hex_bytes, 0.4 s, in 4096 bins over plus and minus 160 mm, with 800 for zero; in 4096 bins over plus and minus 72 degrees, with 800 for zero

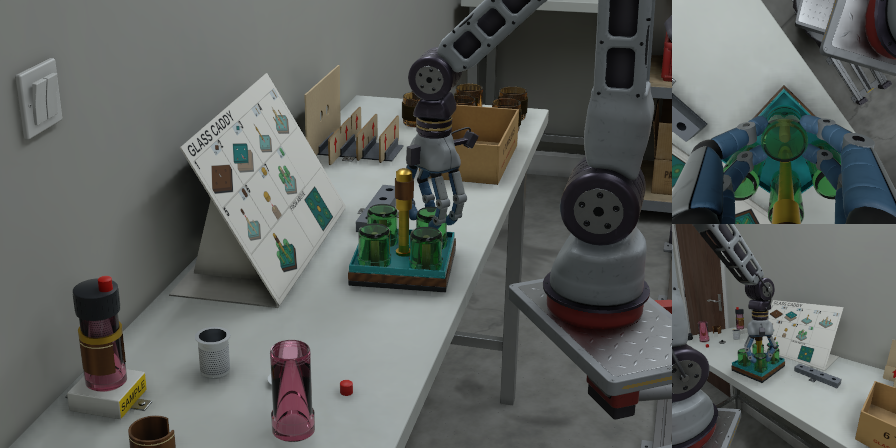R 150 767 1773, -1 100 0, 56 0 -83, 34, tips 19 -25 146, 18 25 146, -18 27 146, -18 -26 146. Base. Camera 1672, -1 40 92, 100 2 0

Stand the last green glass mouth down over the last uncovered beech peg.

800800800800800800B1D8067778228008CB8328008E583480071483C800800800
